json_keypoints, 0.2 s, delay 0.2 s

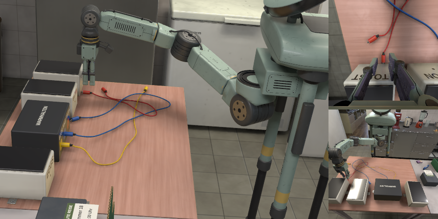R 802 -255 67, 0 0 -100, 0 100 0, 28. Base. Camera 554 1447 857, -2 -88 -47, -100 -2 8
{"arm": {"points": [802.1, -254.9, 187.5, 802.0, -279.6, 67.6, 801.9, -231.2, 67.4]}, "base": [0.0, 0.0, 0.000]}

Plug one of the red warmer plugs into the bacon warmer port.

{"arm": {"points": [802.5, -254.8, 145.6, 802.4, -279.5, 25.7, 802.3, -231.1, 25.5]}, "base": [0.1, 0.0, 0.000]}
